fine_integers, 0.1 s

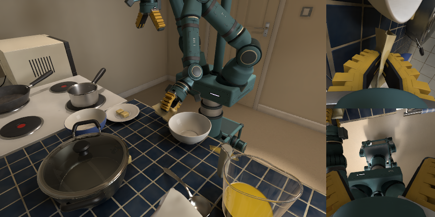R 455 -92 334, 0 0 -100, 0 -100 0, 87. L 555 91 59, 83 0 -56, 56 0 83, 0. Camera 1022 540 456, -61 -61 -51, -70 72 -2
45534,-9244,33410,-31414,2,1,8701,55529,9062,5942,16318,16320,8656,13

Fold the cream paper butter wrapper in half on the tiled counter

45540,-9245,33407,-31414,3,2,8699,55534,9065,5939,16318,16319,8657,22
